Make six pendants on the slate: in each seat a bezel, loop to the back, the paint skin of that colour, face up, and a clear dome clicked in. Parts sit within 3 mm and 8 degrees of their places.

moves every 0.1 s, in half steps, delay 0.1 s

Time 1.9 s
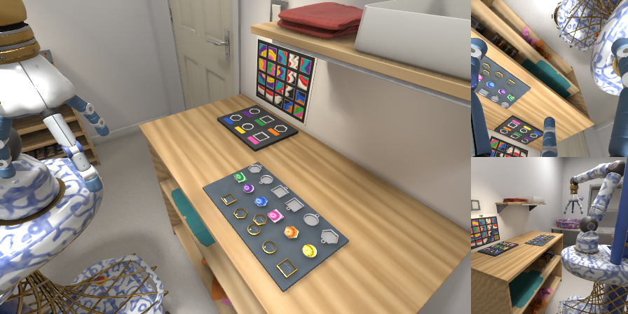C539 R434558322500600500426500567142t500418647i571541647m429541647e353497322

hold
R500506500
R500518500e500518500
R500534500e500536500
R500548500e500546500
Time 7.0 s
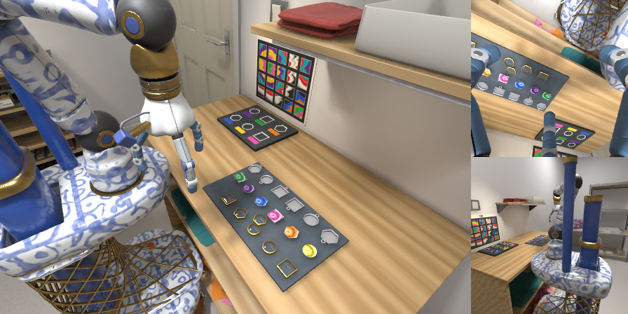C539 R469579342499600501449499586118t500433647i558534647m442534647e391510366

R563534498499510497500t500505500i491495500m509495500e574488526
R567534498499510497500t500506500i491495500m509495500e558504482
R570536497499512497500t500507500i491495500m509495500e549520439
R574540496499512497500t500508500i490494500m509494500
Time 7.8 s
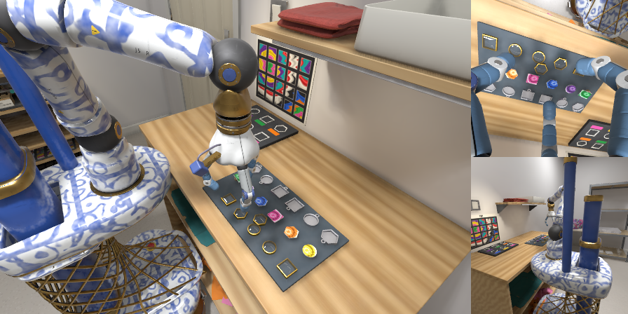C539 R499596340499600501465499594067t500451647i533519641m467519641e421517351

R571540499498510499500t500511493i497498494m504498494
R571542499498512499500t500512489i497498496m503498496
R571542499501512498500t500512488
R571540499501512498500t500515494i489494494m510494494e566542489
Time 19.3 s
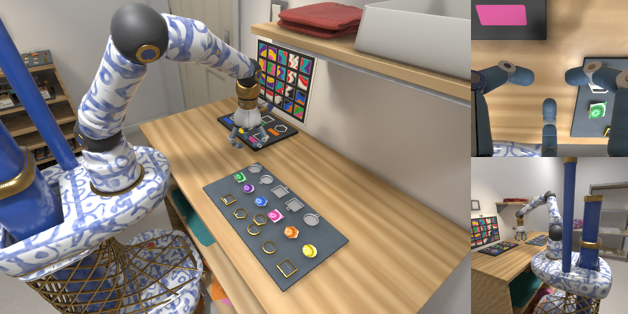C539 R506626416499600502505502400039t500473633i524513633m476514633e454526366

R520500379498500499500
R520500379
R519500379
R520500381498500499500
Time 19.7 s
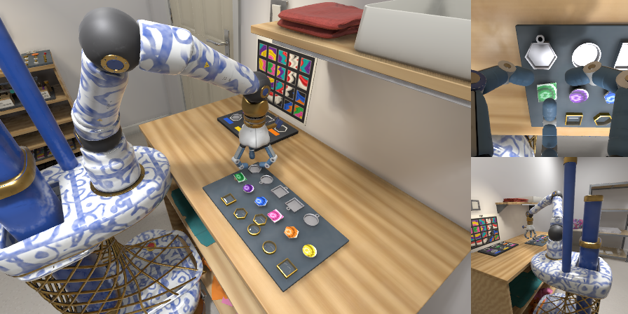C539 R509626393499600501505501400039t500473633i524513633m476514633e448526357

R519500388
R516498401
R511502421
R508512452
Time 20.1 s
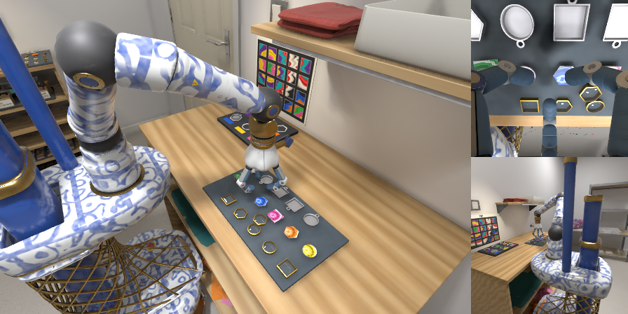C539 R513626369500600501506501400039t500473633i524513633m476514633e443529346

R504520478498500499500
R502516494
hold
hold
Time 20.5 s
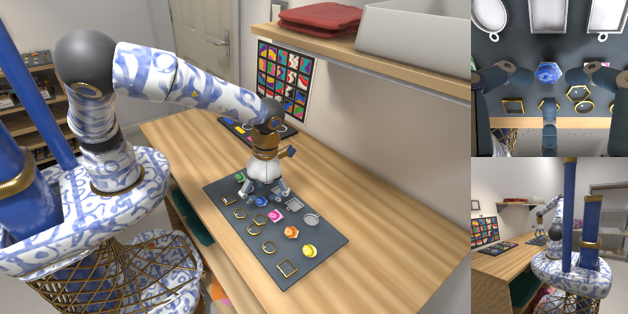C539 R513629366500600501506501400039t500473633i524513633m476514633e444531345

hold
R499516502498500499500
R499532502
R499530502
R500520500
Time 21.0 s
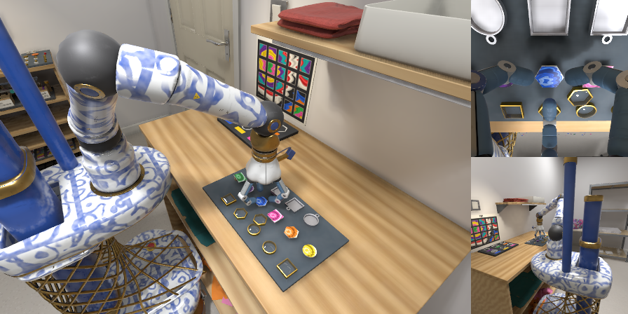C539 R513633366500600500506500400039t500473633i524513633m476514633e445532345

R498512499
R500508500
hold
hold
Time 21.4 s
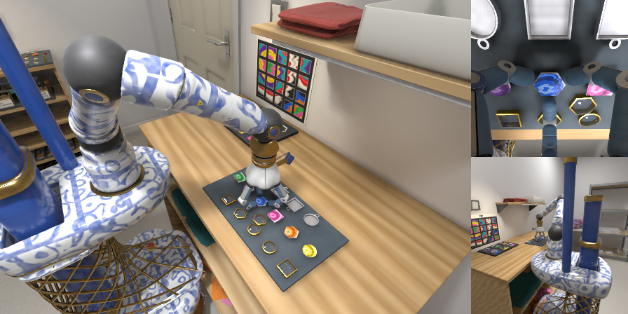C539 R513636366500600500506500400039t500473633i524513633m476514633e446533344

hold
Rt500506500i495497500m505497500
Rt500511500i490495500m510494500
Rt500502499i497499499m504498498
Rt500499500i499500500m502499499
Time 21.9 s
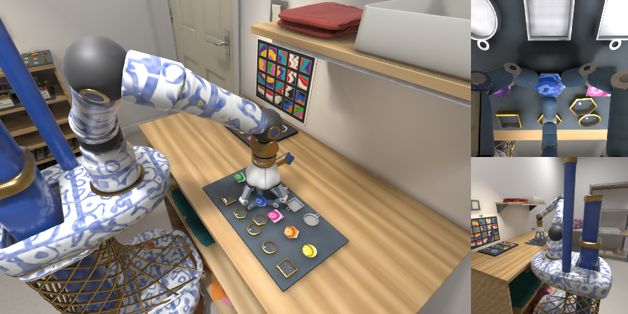C539 R513635367500600500506500400026t500480633i519511633m481511633e446533344

Rt500499499i498499499m503498498
Rt500503498i494497497m506496497
Rt500503498i495497497m505497497
Ri495497498m505497498
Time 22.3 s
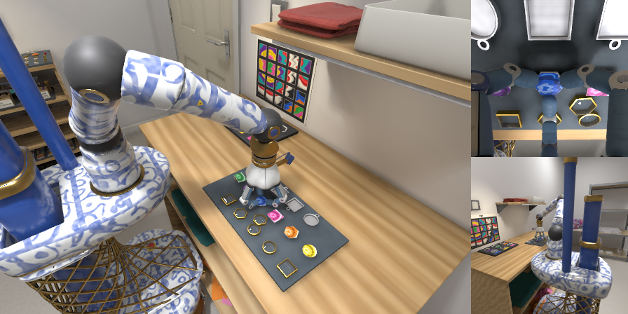C539 R513635366500600500506500400026t500478632i518511632m483510632e446533344

Rt500504498i495497497
Ri494496497m506497497
Rt500505498i493496496m507496496
hold
Rt500506497i492495495m508495495
R500490500
R499472502
R497460520500494500500
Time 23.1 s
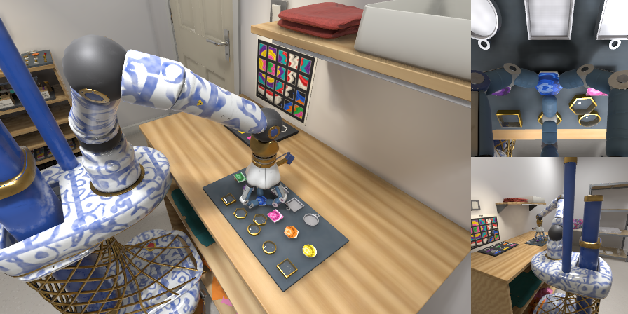C539 R513634366500600500506500400026t500478632i518510632m483510632e445531345

R491458552500486500500
R487466585499478502500
R482482613499472502500
R479494627500468500500
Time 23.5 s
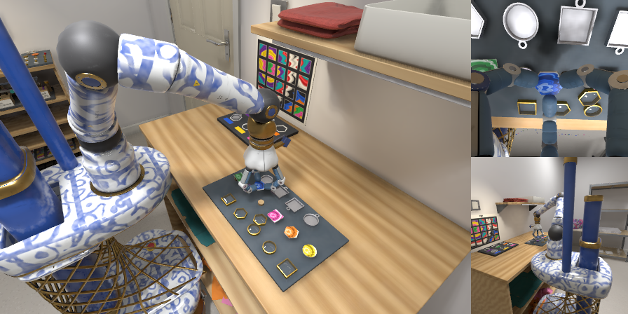C539 R512627376500600499515499401026t500478632i518510632m483510632e444528349

R479500633500466500500
R478500631502468501500
R480500631502468501500
R479500633502466501500
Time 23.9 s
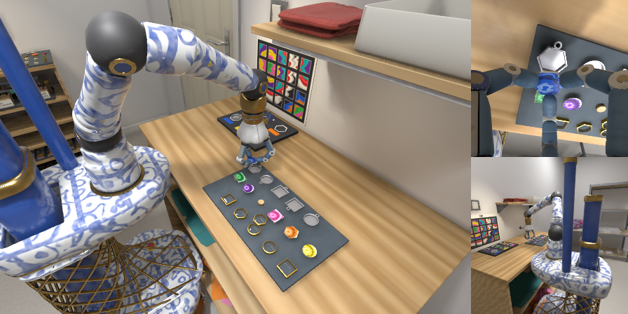C539 R507626407500600499540499408026t500478632i518510632m483510632e453527362

R479500633502466501500
R480500631502466501500
R478500631502466501500
R479500633502466501500
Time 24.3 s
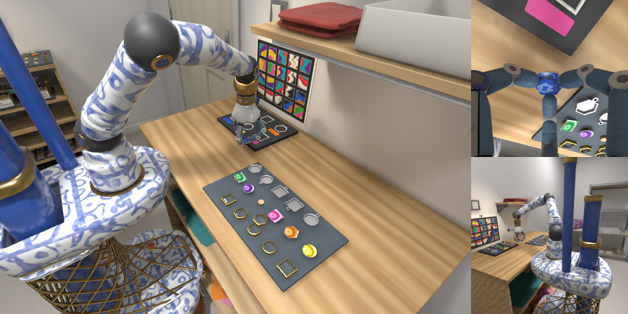C539 R503626435500600499561499421026t500478632i518510632m483510632e464531376

R479500633502466501500
R478500631503468499500
R479500629503468499500
R480500619501470498500
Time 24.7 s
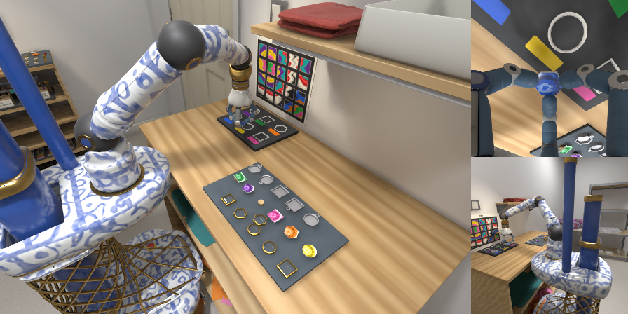C539 R499626463500600499579500438026t500478632i518510632m483510632e471539395

R485500601501474498500
R487502579503480499500
R492508548502486501500
R497508525
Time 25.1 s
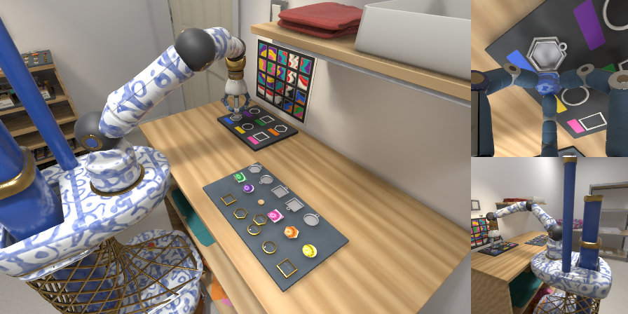C539 R497627481500600499588500452026t500478632i518510632m483510632e473544407

R500504511
hold
hold
R501500498
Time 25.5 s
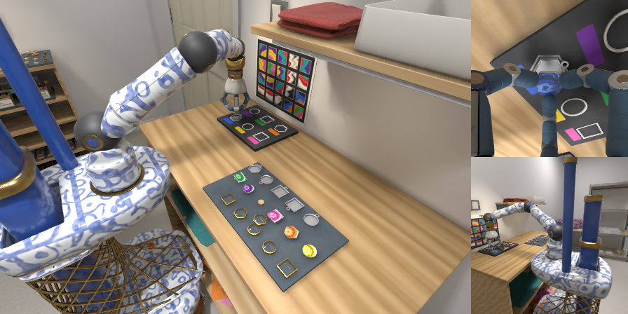C539 R496628485500600499589500454026t500478632i518510632m483510632e474546410

hold
R501502498
R500514500
R500524500501500498500
R500524500
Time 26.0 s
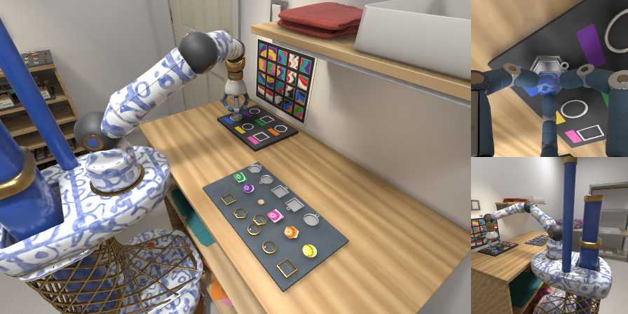C539 R496631485500600500589500454026t500478632i518510632m483510632e474547410

R499516497
R500510500
R500508500
hold
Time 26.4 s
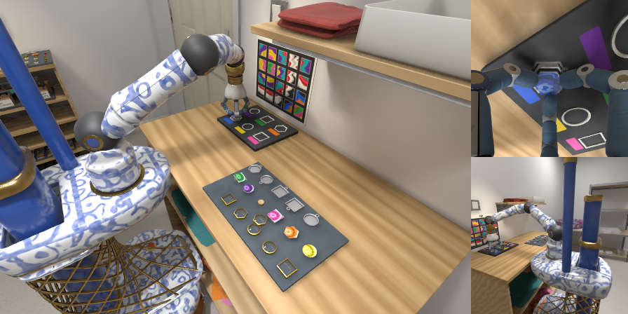C539 R496633485501600500589499454026t500478632i518510632m483510632e475547410

Ri493495496m508494495
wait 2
Rt500503498i496497498m504497497
Rt500500499i499500500m501500500
Rt500499500i501501500m499501500
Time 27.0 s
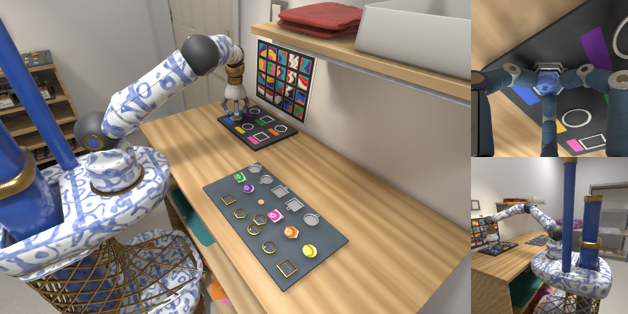C539 R496634485501600500589499454026t500477633i518510632m483510632e475548410

Rt500498500i502501500m498501500
Rt500497500i503502500m497502500
Rt500496500i504503500m495503500
hold
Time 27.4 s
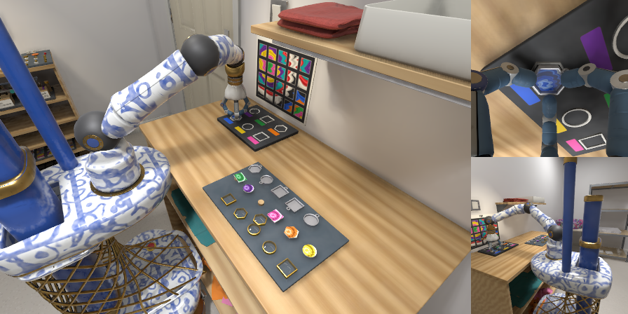C539 R496634485501600500589499454031t500475632i520511632m481511632e475547410

Rm497502500
Rm498501500
Ri501500500
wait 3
R501482498t500499500i501501500m499501500
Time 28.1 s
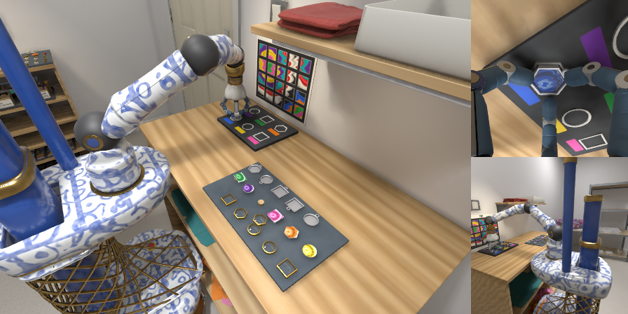C539 R496634485501600500589499454038t500473632i523513633m477513632e475547410

R501464492
R501460464
R500468432
R504480399
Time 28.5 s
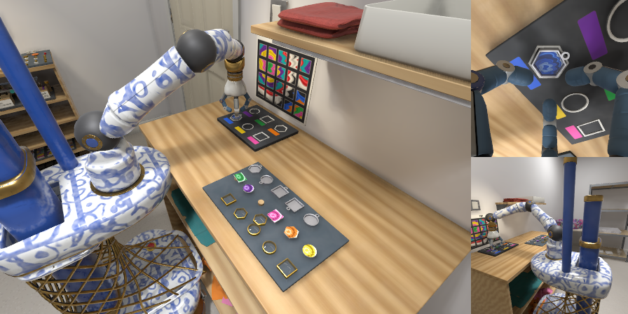C539 R496627480501600500589499454040t500472632i524514633m476514632e474544406

R505492380
R504500371e479472391
R505500369499500502500e474476394
R506500367
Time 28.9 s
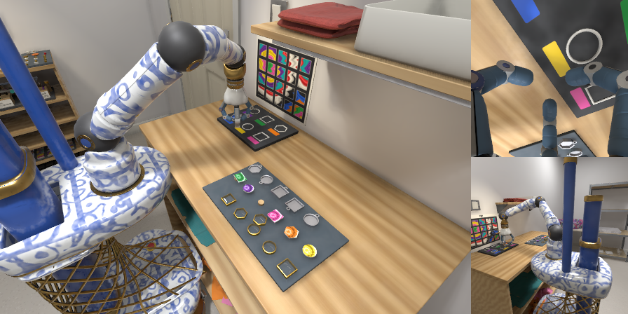C539 R497626452501600501589499454040t500472632i524514633m476514632e468535381

R506500367
R503502368
R505500369
R505500369
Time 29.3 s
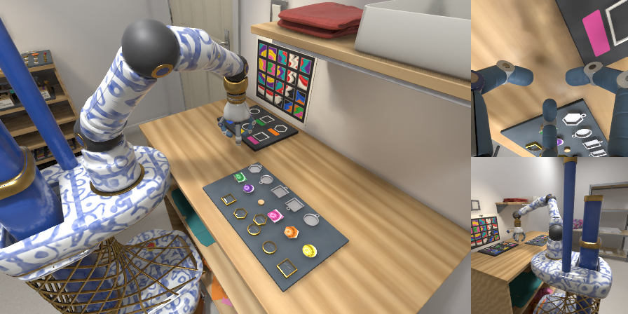C539 R497626427501600501589500454040t500472632i524514633m476514632e460531365

R505500369e443500418
R505500369497498501500
R505500369
R505500369
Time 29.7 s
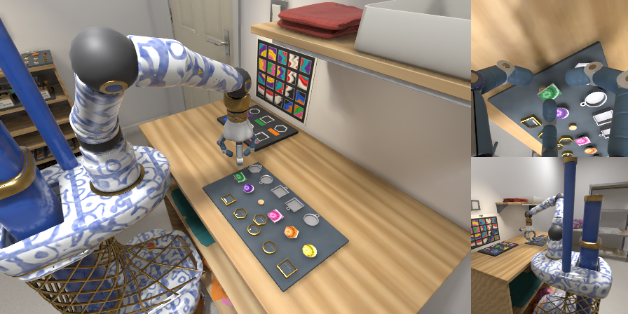C539 R498626400500600501589500455040t500472632i524514633m476514632e448531348

R505502369
R504502371e446520445
R504500377
R504500394
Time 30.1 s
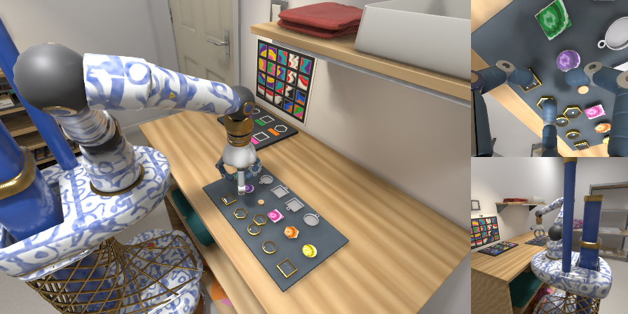C539 R498626373500600501589500455040t500472632i524514633m476514632e435533335

R503502413
R504514446
R502524473
R501518492
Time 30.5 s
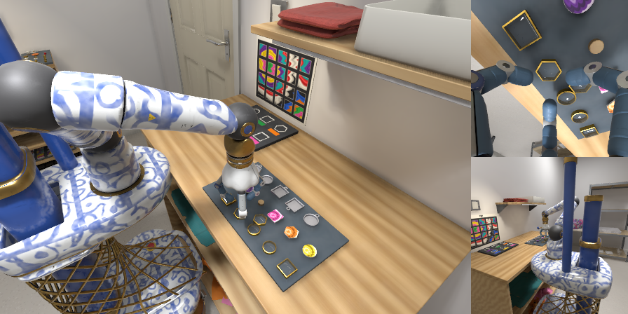C539 R499628357500600501589500455040t500472632i524514633m476514632e428537329

R500506500
hold
hold
R499516502
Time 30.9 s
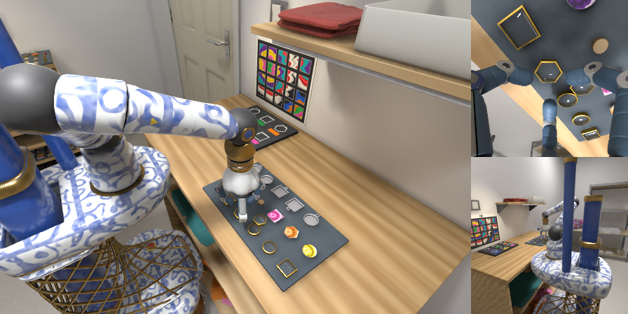C539 R499630357500600500589500455040t500472632i524514633m476514632e428537329

R499532504
R499530504
R499518502
R500510500
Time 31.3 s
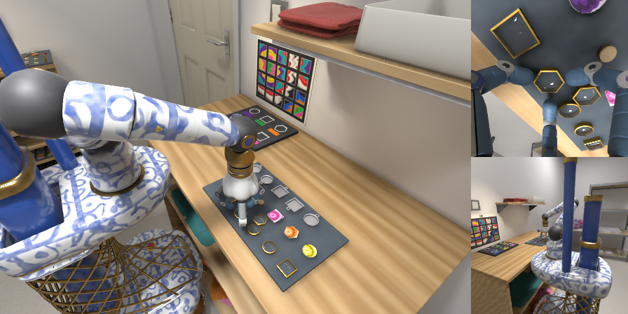C539 R498635357500600500589500455040t500472632i524514633m476514632e430539328

R500508500
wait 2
R500500500
hold
Rt500503500i498498500m502498500
Rt500509500i493496500m507496500
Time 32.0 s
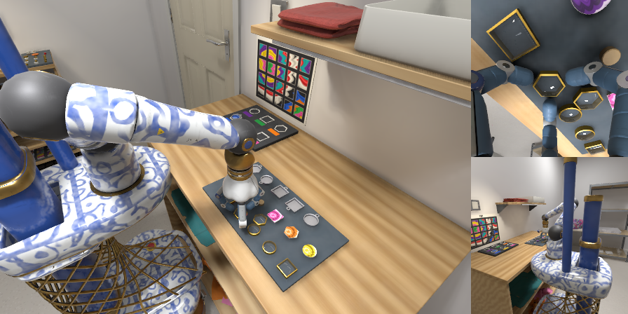C539 R499636357500600500589500455040t500472632i524514633m476514632e431540328

Rt500501500i499499500m501499500
Rt500502499i496498498m504498498
Rt500501500i497498500m503498500
Ri496498500
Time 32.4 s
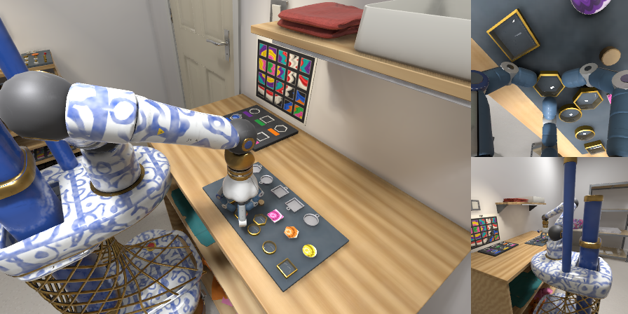C539 R499636357500600500589500455031t500476632i520512632m480512632e431540328

Rt500503501i497498501m503498501
Rt500499500i499500500m501500500
Rt500502499i496498498m504498498
Rt500503498i495497497m505497497
Ri496498497m504498497
